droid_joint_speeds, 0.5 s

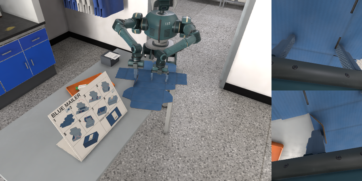R joints 109 16 -118 66 -72 69 -137, 611 -114 66, 21 1 -98, -3 100 0, 0. L joints 102 12 -113 67 -71 76 -128, 552 57 15, 1 0 -100, -2 100 0, 100. Torso joints 253. Base. Camera 1785 123 964, -74 -15 -66, -20 98 0

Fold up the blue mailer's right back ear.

[-0.15, -0.15, -0.02, -0.07, -0.07, -0.11, 0.11, 1.00, 0.00, 0.00, 0.00, 0.00, 0.00, 0.00, 0.00, 0.09, 0.000, 0.000, 0.000, 0.000]
